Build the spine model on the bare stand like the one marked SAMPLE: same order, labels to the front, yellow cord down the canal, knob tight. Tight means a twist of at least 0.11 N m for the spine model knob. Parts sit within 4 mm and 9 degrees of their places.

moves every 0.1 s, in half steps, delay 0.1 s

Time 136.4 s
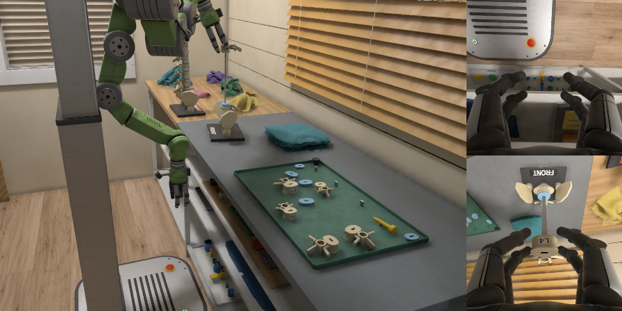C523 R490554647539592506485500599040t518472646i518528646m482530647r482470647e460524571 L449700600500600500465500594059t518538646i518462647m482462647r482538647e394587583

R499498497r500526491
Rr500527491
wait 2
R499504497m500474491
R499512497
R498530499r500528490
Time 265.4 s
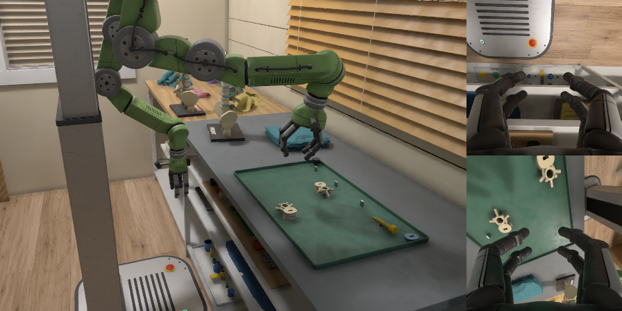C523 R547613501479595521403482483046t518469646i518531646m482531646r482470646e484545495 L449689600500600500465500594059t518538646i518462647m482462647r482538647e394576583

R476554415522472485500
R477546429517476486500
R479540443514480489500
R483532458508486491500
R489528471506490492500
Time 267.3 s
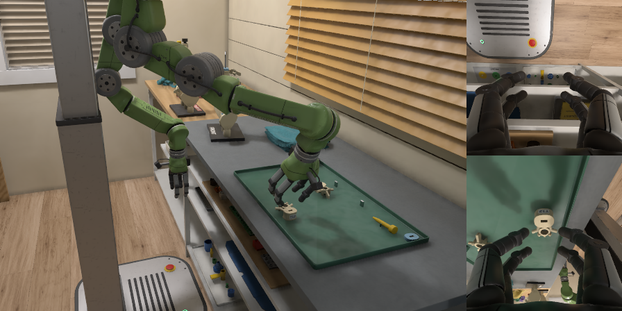C523 R541629482484593534409499460046t518469646i518531646m482531646r482470646e482550487 L449689600500600500465500594059t518538646i518462647m482462646r482538647e394576583

R497508501501500498500
R497520501
R498532499
R498536499499498497500t500502500i500498500m500498500r500502500
R498528499t500508500i500495500m500492500r500504500
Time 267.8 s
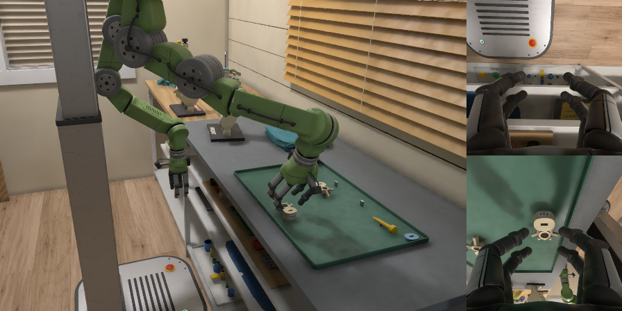C523 R541634482485593535409500459046t518469646i518531646m482531646r482470646e482552487 L449689600500600500465500594059t518538646i518462647m482462646r482538647e394576583

R498516499t500510500m500496500
R498506499t500505500i500495500m500496500r500504500
R497502501t500499500i500499500m500496500r500504500
Rt500499500i500500501r500504500
Rt500501500i500499500m500499500r500501500
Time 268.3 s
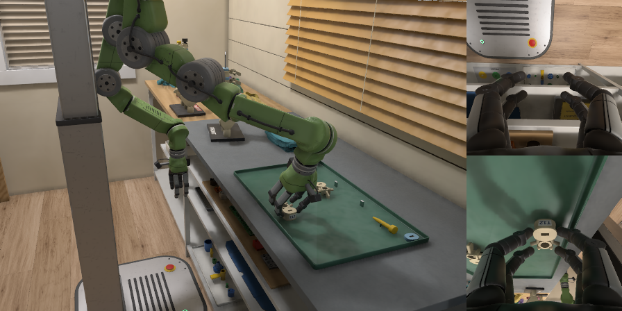C523 R541637482485593534409501459036t518475647i518527647m482524646r482475646e482553487 L449689600500600500465500594059t518538646i518462647m482462646r482538647e394576583

Rt500514496i500482495m500485495r500516495
Rt500525490i500465485m500469486r500531486
Rt500532484i500455475m500460477r500540477
Rt500529486i500460479m500474485r500524486
Rt500526490i500464484m500485493r500514494
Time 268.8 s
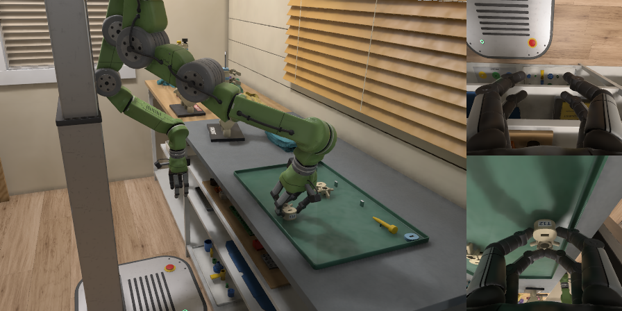C523 R541638482485593534409501459031t518478646i518525646m482505639r482495639e482553487 L449689600500600500465500594059t518538646i518462647m482462647r482538647e394576583

Rt500521493i500469488m500490497r500509498
Rt500518494i500473490m500494498r500505499
Rt500516495i500477492m500497499r500502500
Rt500512496i500482495m500502501r500498501
Rt500510497i500486496m500505502r500494502
Rt500508498i500489498m500507503r500492503
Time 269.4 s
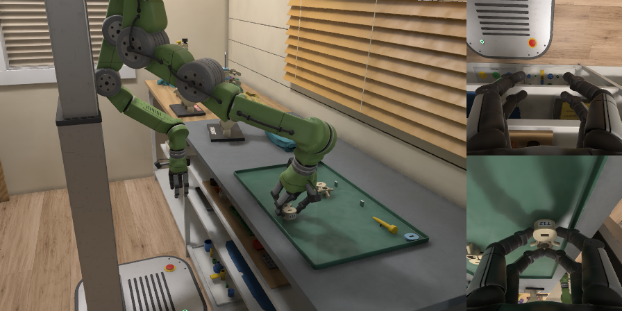C523 R541638482485593534409501459032t518477647i518526647m482508642r482492642e482553487 L449689600500600500465500594059t518538646i518462647m482462647r482538647e394576583

Rt500506499i500492499m500509503r500490504
R497488501t500505499i500493499m500508503r500492503
R499476502499502502500t500504499i500494499m500507502r500494502
R501462512497504503500m500505501r500496501
R507448525491508505500t500503499i500495498
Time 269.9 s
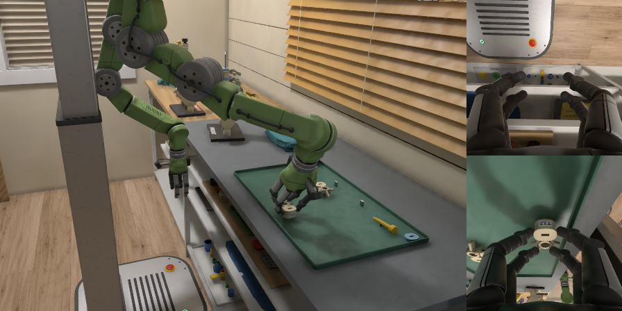C523 R541634482485593534408500460034t518477647i518527647m482517646r482482646e481552488 L449689600500600500465500594059t518538646i518462647m482462647r482538647e394576583

R511436549483518508500t500504499i500493498m500501500r500499500
R516430573478526510500t500507498i500490497m500497499r500503499
R516428594473532512500t500510497i500486496m500492497r500508497e495474537 Le499500502
R515430605471538511500t500511497i500484496m500491497r500509497
R510430611471540507500
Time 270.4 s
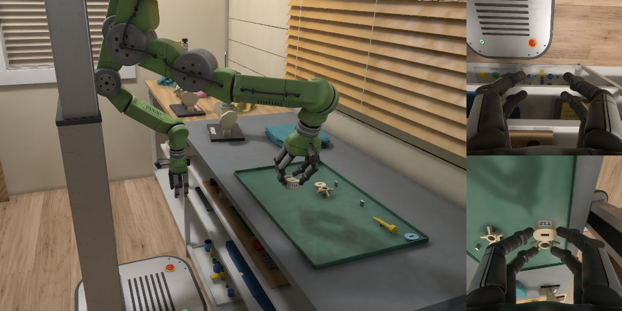C523 R544617499483597519403487482033t518477647i518526647m482515644r482485644e479546497 L449689600500600500465500594059t518538646i518462647m482462647r482538647e394576583

R502428610471540501500t500509497i500486497m500499500r500501500e497492538
R496424609476540496500t500507498i500489497m500503501r500497501e497492538
R490426609478540495500t500506498i500491498m500506502r500494502e499488537
R486426607480540491500t500505499i500493498m500506502r500494502e503492538 Le500498500
R484426607482540486500t500504499i500494499m500505502r500495502e505488539
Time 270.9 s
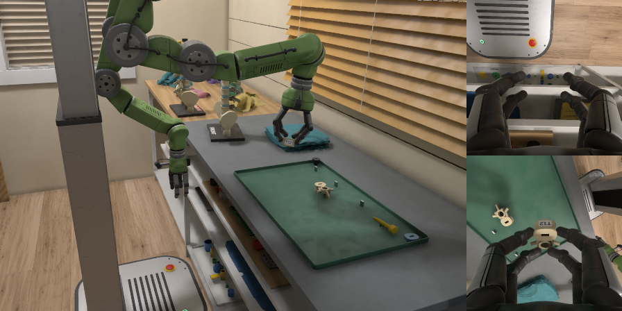C523 R544596531491600498404491525033t518477647i518526647m482515645r482484645e478544507 L449689600500600500465500594059t518538646i518462647m482462647r482538647e393576583

R481426608488540484500e504482541
R478426606492538483500i500493498
R475430607495538482500r500499500
R473432606496536483500
R471434607499534482500i500493499
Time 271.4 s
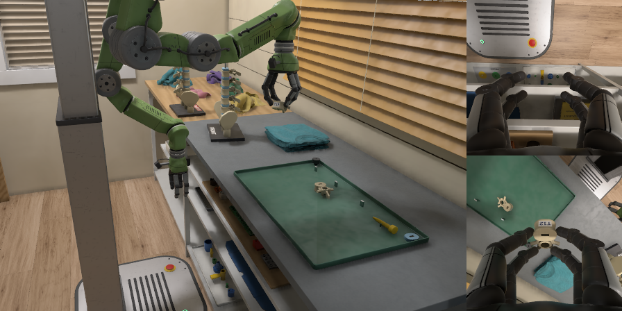C523 R539579556504599490417508555034t518477647i518527647m482518646r482481646e479538519 L449689600500600500465500594059t518538646i518462647m482462646r482538647e394576583

R468436608502534481500t500506498i500492498m500499499r500501499
R465440609506532481500i500491498m500498499r500502499
R463442610508530482500
R458446611510530482500t500508498i500488497m500497499r500503499e492462562 Le500498500
R456448610512528483500i500486497m500496499r500505499e489454561
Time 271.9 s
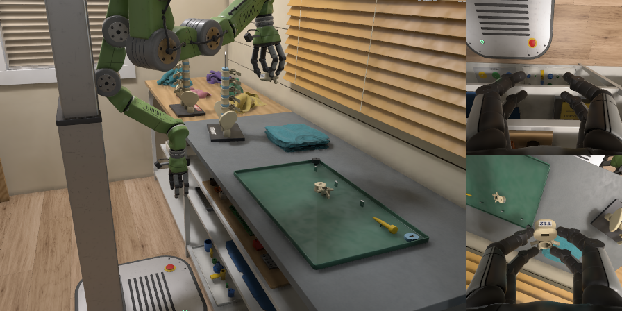C523 R531563586517598490439519577033t518477647i518527647m482517645r482483645e478530536 L449689600500600500465500594059t518538646i518462647m482462646r482538647e394576583

R453452608513526484500m500496499e485450559 Le504498502
R451456607515524487500i500488497m500498499r500502499e484458563
R446460608516524488500t500507498i500491498m500502501r500498501e484470567
R445460607518524488500t500506498i500492498m500504501r500496501e481474568
R445464600518520488500t500505499i500494499m500505502r500495502
